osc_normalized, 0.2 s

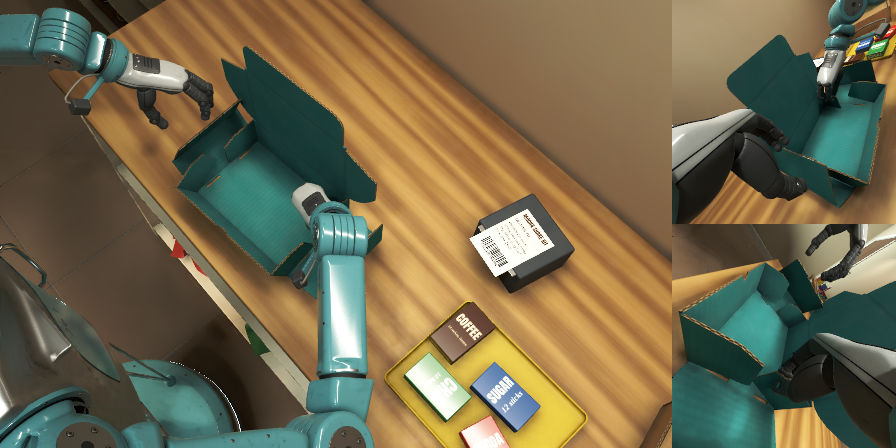R 539 -84 832, 27 1 -96, 22 97 7, 0, tips 14 42 124, 20 54 125, 3 54 125. L 475 170 944, 4 -16 -99, -84 53 -12, 55, tips 15 -12 124, 21 -82 125, 4 -82 126. Base. Camera 217 -461 1858, 29 31 -90, 71 -71 -2

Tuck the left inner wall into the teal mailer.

[0.000, 0.000, 0.000, 0.000, 0.000, 0.000, 1.00, 0.000, 0.000, 0.000, 0.000, 0.000, 0.000, 0.000, 0.000, 0.000, -0.027, 0.154, 0.009, -0.036, 0.024, 0.207, -0.15, 0.000, 0.000, 0.000, 0.000, 0.000, 0.000, 0.000, 0.000, 0.000, 0.000, 0.000, 0.000]
